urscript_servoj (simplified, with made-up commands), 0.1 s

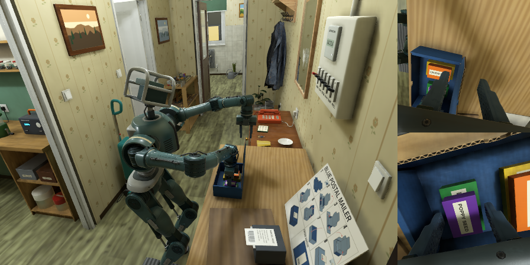R joints 97 20 -108 93 96 -74 72, 457 -52 45, 0 0 -100, 1 100 0, 62. L joints 98 31 -77 78 98 -104 -42, 527 155 234, 0 -10 -100, 100 -1 0, 44. Torso joints 377. Base. Camera 565 -1049 856, -23 87 -44, 97 22 -7
right: servoj([1.7000, 0.3537, -1.8934, 1.6316, 1.6818, -1.2918, 1.2545])
right: rq_move(111)
left: servoj([1.7178, 0.5451, -1.3510, 1.3540, 1.7050, -1.8136, -0.7306])
left: rq_move(153)
set_torso([0.377])
set_base([0.000, 0.000, 0.0000])

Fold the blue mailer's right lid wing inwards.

right: servoj([1.7044, 0.3548, -1.8892, 1.6332, 1.6857, -1.2974, 1.2545])
set_base([0.000, 0.000, 0.0001])
